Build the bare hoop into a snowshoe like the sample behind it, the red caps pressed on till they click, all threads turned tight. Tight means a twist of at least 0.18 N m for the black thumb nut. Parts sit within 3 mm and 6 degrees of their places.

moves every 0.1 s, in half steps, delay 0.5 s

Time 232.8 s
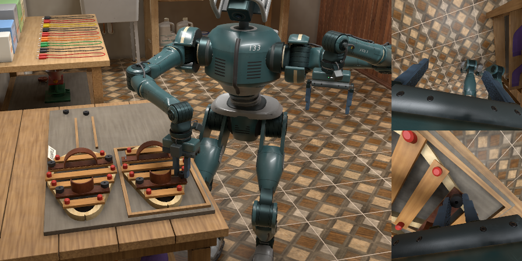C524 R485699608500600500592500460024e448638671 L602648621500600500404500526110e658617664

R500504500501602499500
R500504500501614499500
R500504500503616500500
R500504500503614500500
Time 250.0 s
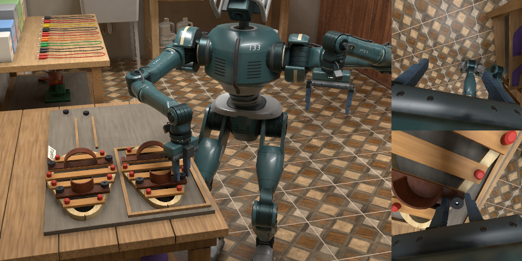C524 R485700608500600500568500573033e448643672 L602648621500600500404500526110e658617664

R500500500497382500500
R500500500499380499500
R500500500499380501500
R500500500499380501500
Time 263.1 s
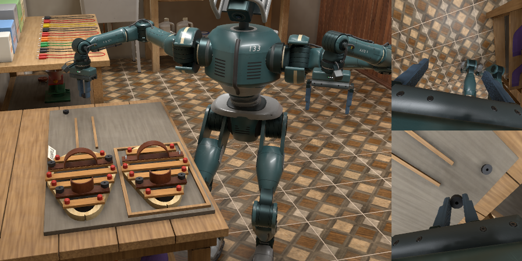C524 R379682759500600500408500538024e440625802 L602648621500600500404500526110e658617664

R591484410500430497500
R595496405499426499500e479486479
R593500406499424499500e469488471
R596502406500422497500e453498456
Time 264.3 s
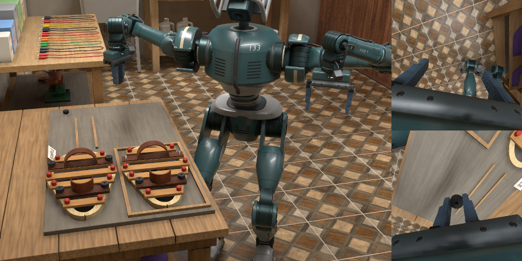C524 R428657709499600500464500407024e421619781 L602648621500600500404500526110e658617664

R594500408499426499500e512506336
R596506409499428499500e525478357
R594514408499428499500e538462375 Le500500500
R585540416499432499500e541470399
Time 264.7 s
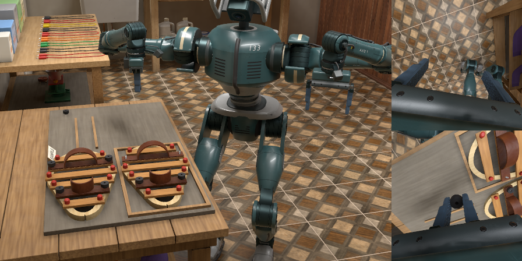C524 R448657689500600500522500403024e408631744 L601648621500600500404500526110e658617664

R576568426497434500500e540500416
R558596442497438500500e533532438 Le501500501
R541612458499444499500
R524616476499452499500
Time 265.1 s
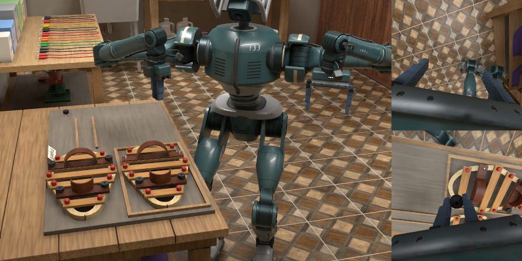C524 R468658669500600501570501428024e413629712 L602648621500600500404500526110e658617664

R513606488499460499500
R506580495499472499500
R501552499499484499500
R500526500
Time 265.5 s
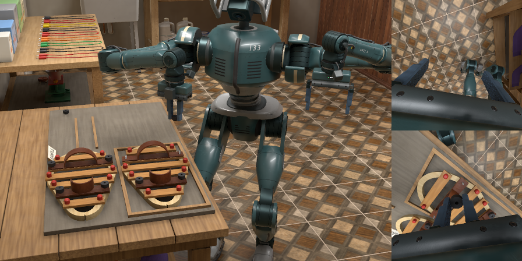C524 R481677655499600501595501468024e420633697 L602648621500600500404500526110e658617664

hold
hold
R499500501
hold
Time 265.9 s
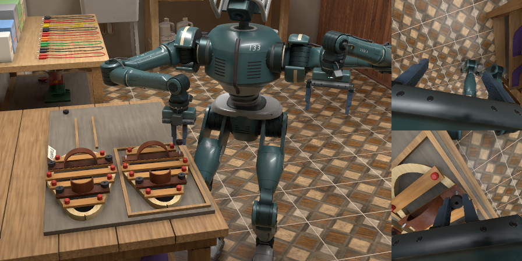C524 R482694654500600500599500490024e422642696 L602648621500600500404500526110e658617664

R500504500
R500506500
R500510500
R500512500
R500512500
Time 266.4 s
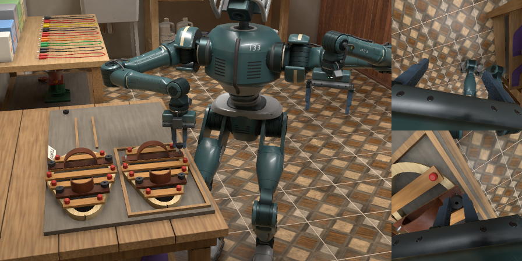C524 R482695654500600500600500490024e421642697 L602648621500600500404500526110e658617664

R500510500
R499512499
R499512499
hold
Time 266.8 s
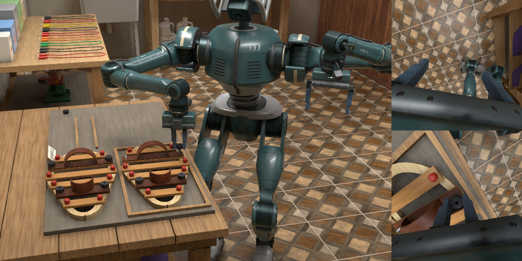C524 R482697654500600500599500490024e422643697 L602648621500600500404500526110e658617664

R500502500
hold
hold
R500500500500522500500
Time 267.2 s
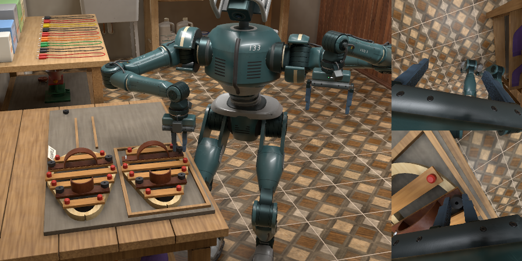C524 R482699654500600500600500490023e422644697 L602648621500600500404500526110e658617664

R500500500500550500500
R500500500500578500500
R501500499501598499500
R501500499501608499500
R501500499501612499500
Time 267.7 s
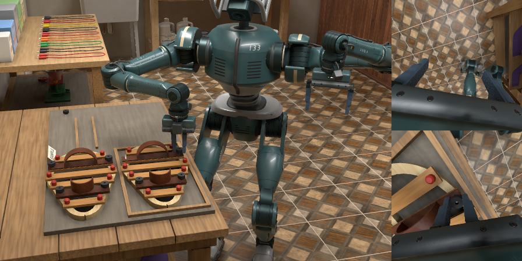C524 R482700654500600500599500488023e422644697 L602648621500600500404500526110e658617664

R501500499501610499500e500502500
R501500499501610499500
R501500499501610499500
R500500500503610500500
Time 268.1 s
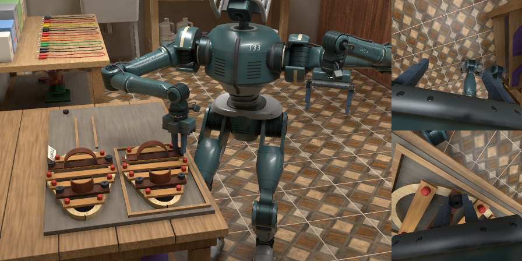C524 R482700654500600500574500433023e422646697 L602648621500600500404500526110e658617664

R500500500503610500500
R500500500503610500500
R499500499503612500500
R499500499503610500500
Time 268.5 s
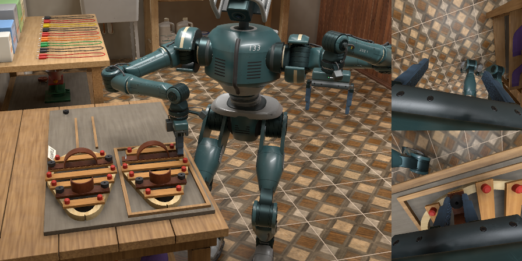C524 R482700654500600500501500400023e422648697 L602648621500600500404500526110e658617664

R499500499503612500500
R499500501503606497500
R499500501501582499500
R500500500501552499500
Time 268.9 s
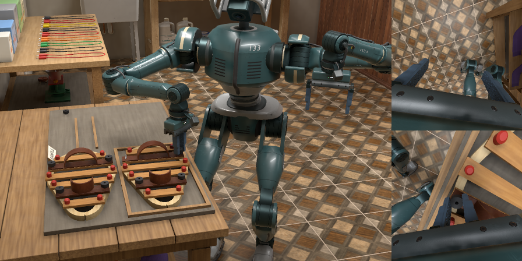C524 R482700653500600499427500431023e423651698 L602648621500600500404500526110e658617664

R499500499501540499500
R499500499501536499500
R499500499501536499500
R499500499501542499500
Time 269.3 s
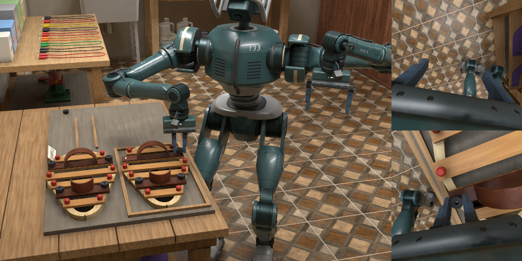C524 R482700653500600500400500503023e423653698 L602648621500600500404500526110e658617664

R499500499501568499500
R497502500501594499500
R499502501501608499500
R499502501501610499500e501508504
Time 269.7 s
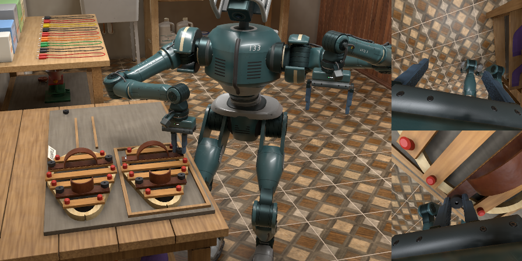C524 R482700653500600500406500533023e424654698 L602648621500600500404500526110e658617664

R499502501503610500500
R499502501503608500500
R499502501503588500500
R499502501503562500500
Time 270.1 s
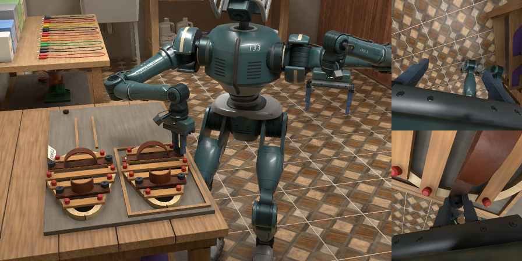C524 R482700653500600500438500578023e424657699 L602648621500600500404500526110e658617664

R499502501503534500500
R499502501501512499500
hold
hold
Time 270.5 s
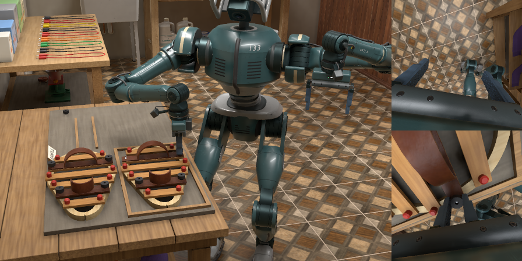C524 R482700653500600499513501599023e425659699 L602648621500600500404500526110e658617664

R500500500
hold
hold
hold
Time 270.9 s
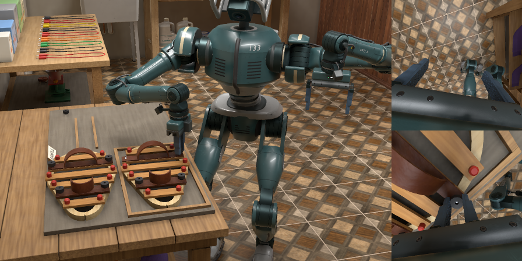C524 R482700653500600499534501594023e425660700 L602648621500600500404500526110e658617664

R500500500500500500510
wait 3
R500500500500490500500
R500500500500468500500
R500500500500440500500
